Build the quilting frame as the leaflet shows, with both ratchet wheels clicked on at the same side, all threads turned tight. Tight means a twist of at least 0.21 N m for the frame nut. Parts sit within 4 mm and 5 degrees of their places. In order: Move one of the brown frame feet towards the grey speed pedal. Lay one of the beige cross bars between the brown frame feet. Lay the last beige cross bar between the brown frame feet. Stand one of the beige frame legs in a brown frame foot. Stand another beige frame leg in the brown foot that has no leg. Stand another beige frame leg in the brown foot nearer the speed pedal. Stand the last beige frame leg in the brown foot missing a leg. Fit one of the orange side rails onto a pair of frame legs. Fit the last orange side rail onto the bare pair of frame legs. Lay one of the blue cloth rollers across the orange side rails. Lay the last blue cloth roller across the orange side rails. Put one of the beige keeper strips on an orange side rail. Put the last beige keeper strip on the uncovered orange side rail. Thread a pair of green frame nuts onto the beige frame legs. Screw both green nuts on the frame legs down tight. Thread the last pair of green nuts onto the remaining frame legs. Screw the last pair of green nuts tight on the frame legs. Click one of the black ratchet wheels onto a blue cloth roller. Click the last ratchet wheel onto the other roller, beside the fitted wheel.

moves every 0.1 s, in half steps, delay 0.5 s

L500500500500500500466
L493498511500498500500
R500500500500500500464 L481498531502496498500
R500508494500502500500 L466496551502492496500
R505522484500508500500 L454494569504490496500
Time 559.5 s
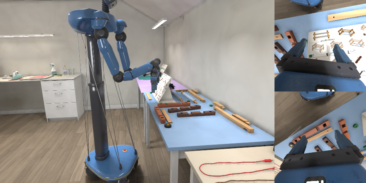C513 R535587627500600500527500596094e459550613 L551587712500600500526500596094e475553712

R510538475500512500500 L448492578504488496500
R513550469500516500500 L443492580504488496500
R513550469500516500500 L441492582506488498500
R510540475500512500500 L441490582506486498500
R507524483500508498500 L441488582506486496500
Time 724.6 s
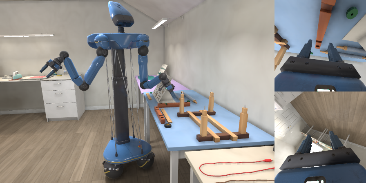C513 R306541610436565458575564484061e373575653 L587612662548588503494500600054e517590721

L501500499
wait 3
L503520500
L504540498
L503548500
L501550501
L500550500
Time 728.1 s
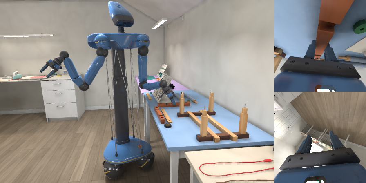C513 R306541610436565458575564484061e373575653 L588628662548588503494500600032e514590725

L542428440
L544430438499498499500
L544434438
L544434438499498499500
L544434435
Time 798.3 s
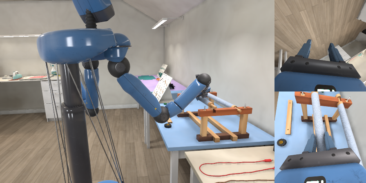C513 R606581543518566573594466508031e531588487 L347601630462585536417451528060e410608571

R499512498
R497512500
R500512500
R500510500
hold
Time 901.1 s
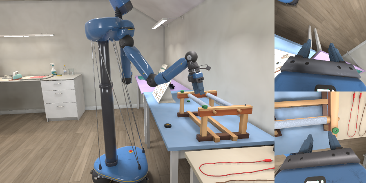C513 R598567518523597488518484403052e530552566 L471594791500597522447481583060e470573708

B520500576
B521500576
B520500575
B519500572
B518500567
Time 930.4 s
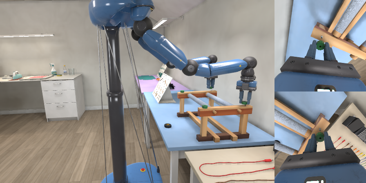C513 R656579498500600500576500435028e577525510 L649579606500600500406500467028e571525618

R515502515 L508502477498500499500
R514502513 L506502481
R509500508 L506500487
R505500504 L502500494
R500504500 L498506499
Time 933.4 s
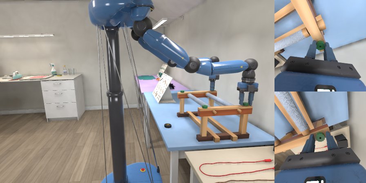C513 R659582501500600500600500498039e580521511 L651582601500600500558500581028e573522615

R502500501500394500500 L500506500498602499500
R502500501500396500500 L499506502498602499500
R500500500500396500500 L499506502500602500500
R500500500500396500500 L500506500500602500500
R500500500500396500500 L500506500498602499500
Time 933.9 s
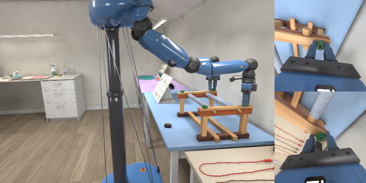C513 R659582501500600500556500583039e580521511 L651582601500600500600500499028e573522615

R502500501500394500500 L500506500498602499500
R502500501500394500500 L500506500500594500511
R502500501500396500500 L500502500500556500500
R500500500500396500500 L500500500498508499500
R500500500500396500500 L500500500498454499500
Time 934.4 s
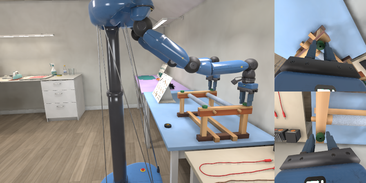C513 R659582501500600500460500592039e580521511 L651582601500600500556500417028e573522615

R500500500501396498500 L500498500500414500500
R500498500501396498500 L497498501500398500500
R498498499498404499485 L498498499500394500500
R497498501498444499500 L500498500499392502500
R499500502500492500500 L500498500499392502500
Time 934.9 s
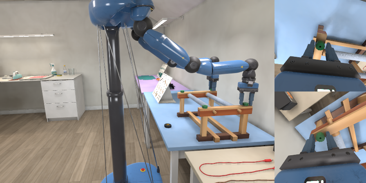C513 R659582501499600500401499516039e580521511 L651582601500600499514499401039e573522615

R500502500500546500500 L499500502500392500500
R500500500500586500500 L500500500502394501500
R500500500500602500500 L500500500502394501500
R500500500500604500500 L500500500500394500500
R500500500500604500500 L498500499500394500500
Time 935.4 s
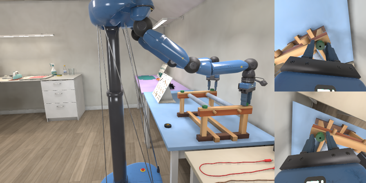C513 R659582501500600500416500445032e580521511 L651582601500600499590500457039e573522615

R500500500500604500500 L500498500500394500500
R500500500500604500500 L500500500500394500500
R500500500500604500500 L500500500500392500500
R500500500501606498500 L500500500499392502500
R500500500501606498500 L500498500499394502500
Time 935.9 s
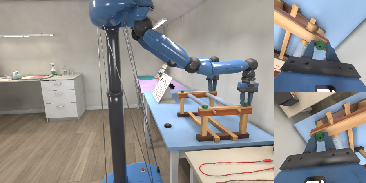C513 R659582501500600500403500525029e580521511 L651582601500600500584500555039e572522615

R500500500500604500500 L500498500500394500500
R500500500500604500500 L498500499500394500500
R500500500500606500500 L498500499500392500500
R500500500500604500500 L500500500500392500500
R500500500500604500500 L500500500500394500500
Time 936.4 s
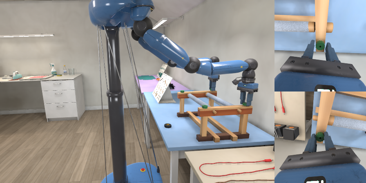C513 R659582501500600500469500595029e580521511 L651582601499600500497500600039e573522615

R500500500500604500500 L500500500500394500500
R500500500500604500500 L500500500500394500500
R500500500500606500500 L500500500499392502500
R500500500501606498500 L500500500499392502500
R500500500501604498500 L500498500500394500500
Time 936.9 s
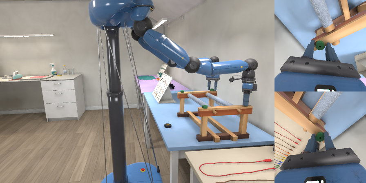C513 R659582501500600500563500578029e580521511 L651582601500600499413500549039e573522615

R500500500500604500500 L499500502502394501500
R500500500500604500500 L499500502502402501485
R500500500500604500500 L500498500500442500500
R500500500500606500500 L498500499500492500500
R500500500500606500500 L500500500500546500500
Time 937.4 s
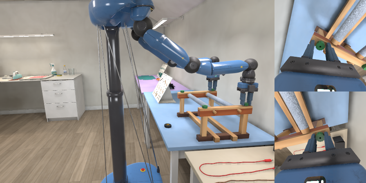C513 R659582501500600500599500488029e580521511 L651582601499600499413499451039e573522615

R500500500500596500510 L500500500500588500500
R500500500500556500500 L500498500498604499500
R500500500500508500500 L500498500498606499500
R500500500500454500500 L500498500500606500500
R500500500500414500500 L500498500500608500500
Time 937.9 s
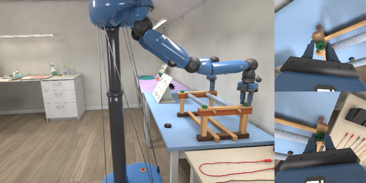C513 R659582501500600500544500410029e580521511 L651582601499600499445499416032e573522615

R500500500500398500500 L500498500498608499500
R498500499500396500500 L500498500498606499500
R498498499501396498500 L498498499501606498500
R498498499500396500500 L498498499499608497500
R497500501500396500500 L500498500498608499500
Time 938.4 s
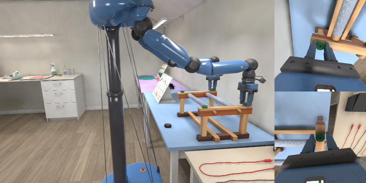C513 R660582501500600500535500406039e580521511 L651582601499600500400499500029e573522615

R499500502500396500500 L500498500500606500500
R500498500500396500500 L498498499500606500500
R500498500500394500500 L498498499498608499500
R498498499500394500500 L498498499498608499500
R498498499500396500500 L498498499500606500500
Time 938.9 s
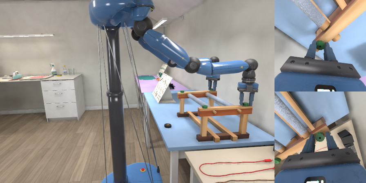C513 R660582501500600500598500478039e580521511 L651582601500600500448500585029e573522615

R497500501500396500500 L498498499500606500500
R499500502500396500500 L499500502500608500500
R500498500500396500500 L499498502500608500500
R500498500500396500500 L499498502500606500500
R498500499500396500500 L500498500500606500500
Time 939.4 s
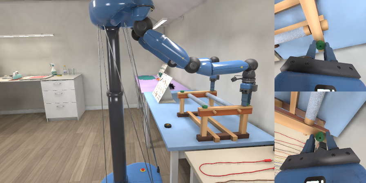C513 R660582501500600500571500570039e580521511 L651582601500600500546500589029e572522615

R499500502500402500500 L500498500500600500500
R499498502500440500500 L500498500500562500500
R500498500500480500500
hold
L499498502500500500500
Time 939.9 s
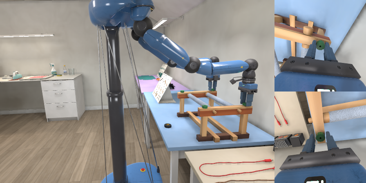C513 R660582501500600500479500598039e580521511 L651582601500600500600500507029e572522615

hold
hold
R499498502500456500500 L500498500500546500500
R499498502500410500500 L500500500500592500500
R500500500500396500500 L500498500500606500500
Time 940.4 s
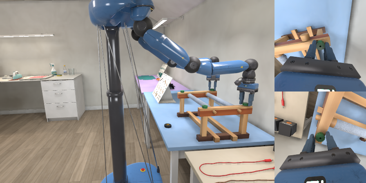C513 R659582501500600500445500584039e580521511 L651582601500600500596500470029e572522615

R500500500500396500500 L500498500500606500500
R500500500500396500500 L502498501500606500500
R498500499501396498500 L502498501500598500510
R498500499501396498500 L502498501500558500500
R500500500500404500485 L500498500500508500500
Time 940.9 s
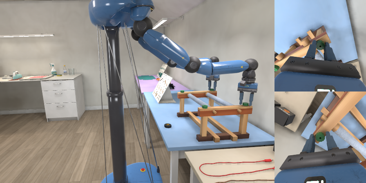C513 R659582501500600500415500553039e580521511 L651582601500600500573500432029e572522615

R502498501498442499500 L500498500500454500500
R500498500498492499500 L502498501500414500500
R497500501500546500500 L500500500500398500500
R497500501500586500500 L497500501500396500500
R497500501500602500500 L497500501500396500500
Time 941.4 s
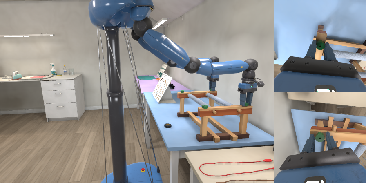C513 R659582501500600500409500458039e580521511 L651582601500600500507500400029e573522615

R500500500502604501500 L498500499500396500500
R500500500502604501500 L500500500499396502500
R499500502500606500500 L500500500499396502500
R499500502500606500500 L500498500500396500500
R500500500500604500500 L498500499500396500500
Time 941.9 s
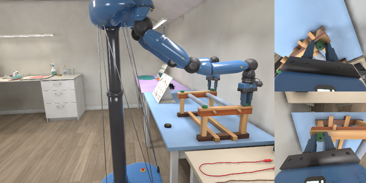C513 R659582501500600500401500485029e580521511 L651582601500600499579500438039e572522615

R500500500500604500500 L500500500500396500500
R500500500500604500500 L500500500499396502500
R500500500501604498500 L500498500499396502500
R500500500501604498500 L500500500502394501500
R500500500500606500500 L500500500502394501500
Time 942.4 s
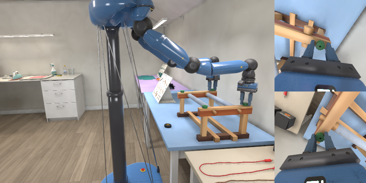C513 R659582501500600500434500575029e580522511 L651582601500600499595500532039e572522615

R501500498500606500500 L500500500500396500500
R501500498500604500500 L499498502500396500500
R501500498500604500500 L498500499500396500500
R500500500500604500500 L500500500500396500500
R500500500500604500500 L500500500500396500500
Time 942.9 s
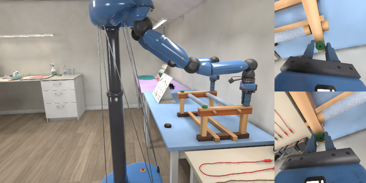C513 R659582501500600500528500596029e580522511 L651582601500600500523500597039e573522615

R500500500500604500500 L500498500500396500500
R500500500500606500500 L498500499500396500500
R500500500500606500500 L500500500500396500500
R498500499498604499500 L500500500500396500500
R498500499498604499500 L500498500500396500500
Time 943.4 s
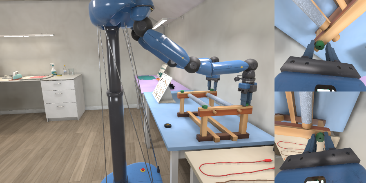C513 R659582501500600500596500529029e580521511 L651582601500600500431500572039e573522615

R498500499500604500500 L498498499500402500485
R498500499500604500500 L498498499500442500500
R498500499500598500510 L498500499500494500500
R498500499500558500500 L500500500500546500500
R498500499500508500500 L500498500498586499500
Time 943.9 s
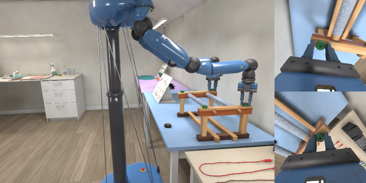C513 R659582501500600500576500435029e580521511 L651582601500600500402500481039e573522615

R498500499498454499500 L500498500498602499500
R500500500498414499500 L500498500500604500500
R500498500500398500500 L500498500500604500500
R500498500500396500500 L500498500500604500500
R500498500500394500500 L498498499500604500500
